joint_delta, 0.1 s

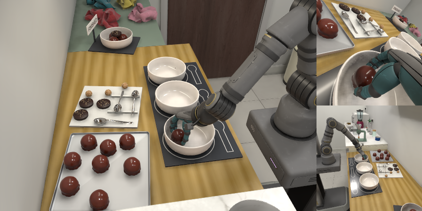R joints -13 14 0 127 118 -41 -40, 456 -9 35, 23 8 -97, 31 -95 -1, 50, tips 13 7 105, 18 70 106, 4 70 105. Torso joints 488. Base. Camera 625 615 697, -13 -76 -64, -99 16 0

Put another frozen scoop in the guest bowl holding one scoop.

R500500500500500500500503t500499500i500502500m500502500 B500500500
